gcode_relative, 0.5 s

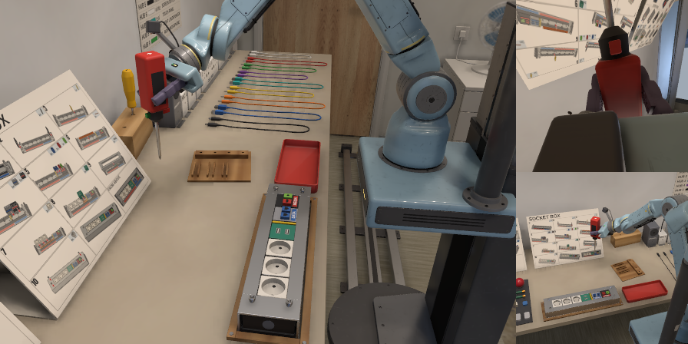R 645 241 1100, 59 70 -40, -76 64 0, 41. Base. Camera 332 1052 1405, 10 -86 -50, -99 -12 1

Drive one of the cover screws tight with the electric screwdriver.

G91 G1 X-70.7 Y101.5 Z-4.4 A-0.4 B-0.1 C20.2 S31.9
